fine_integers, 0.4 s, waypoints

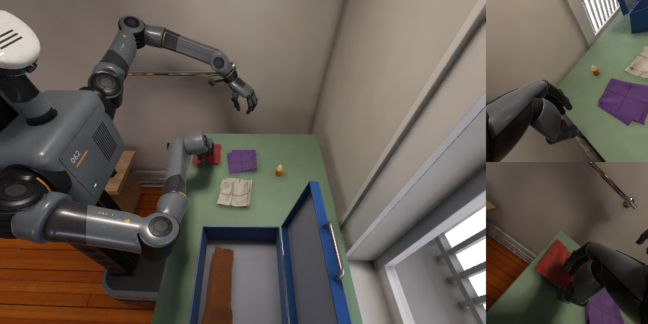R 367 231 57, 0 1 -100, -2 100 1, 34, tips 17 21 124, 26 72 125, 6 72 124, -15 72 121. L 534 413 182, 2 0 -100, -94 33 -1, 30, tips 17 -24 123, 26 -70 125, 6 -71 125, -15 -70 121. Base. Camera 585 -450 825, -5 65 -76, 100 5 -2
36705,23121,5721,-287,31388,138,3390,1670,2149,12375,2578,7168,12461,560,7212,12441,-1486,7248,12128,53380,41281,18161,-18135,25491,-134,3005,1679,-2357,12342,2559,-6973,12466,560,-7050,12461,-1467,-7034,12091,0,0,0

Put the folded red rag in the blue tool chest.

36252,24385,4793,-791,31333,192,3401,1655,2121,12378,2575,7188,12425,560,7256,12453,-1521,7240,12132,53373,41252,18172,-18135,25496,-142,3046,1669,-2368,12342,2589,-7053,12452,560,-7099,12460,-1470,-7068,12137,19,0,0
